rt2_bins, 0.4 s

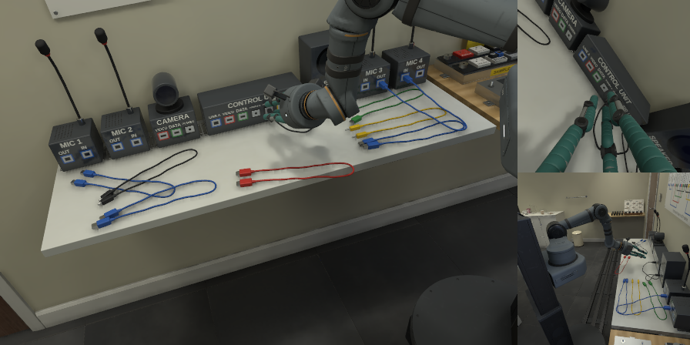R 663 -85 854, 73 -50 -46, 38 -26 89, 23. Base. Camera 268 745 1389, 38 -68 -63, -91 -40 -11

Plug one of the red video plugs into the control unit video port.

0 112 167 130 127 127 185 208 128 128 128
